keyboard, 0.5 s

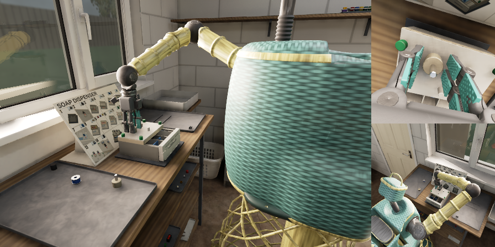R -243 374 901, 0 100 1, 33 -1 94, 44. Base. Camera 1397, 0 37 93, 100 1 0

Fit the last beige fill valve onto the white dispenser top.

> a1 r74 s28
